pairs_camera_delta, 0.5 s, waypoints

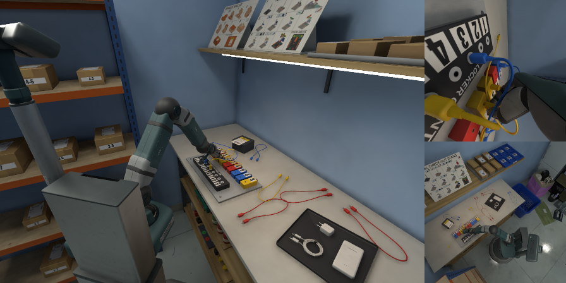R 62 99 1312, 71 54 45, -21 -45 87, 0, tips 10 37 123, 16 58 126, 7 44 63. Base. Camera 742, -3 -89 -45

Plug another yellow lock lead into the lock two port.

position x=+1 y=+10 z=+2 rotation rx=-0.8 ry=-0.4 rz=+0.5 grip=+1 thumb thumb_x=+8 thumb_y=+27 thumb_z=-11 index index_x=+6 index_y=-31 index_z=-15 middle middle_x=+0 middle_y=+1 middle_z=+0
